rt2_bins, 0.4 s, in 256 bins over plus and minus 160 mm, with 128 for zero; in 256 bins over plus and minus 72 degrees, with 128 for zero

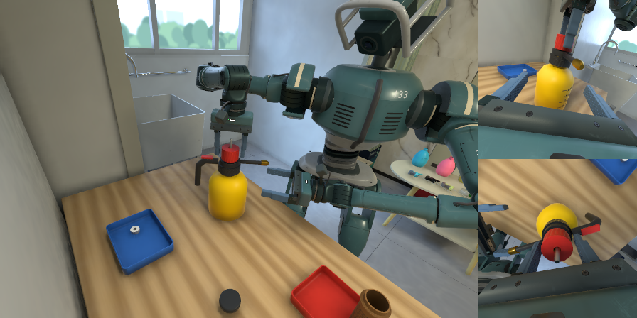R 301 -355 223, 1 0 -100, 26 -97 0, 63. L 294 -231 150, 9 -100 0, -100 -9 0, 110. Base. Camera 851 -161 534, -83 -25 -50, -33 94 7

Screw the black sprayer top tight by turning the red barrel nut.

0 128 128 128 128 128 156 110 128 128 128 128 128 128 0 128 128 128
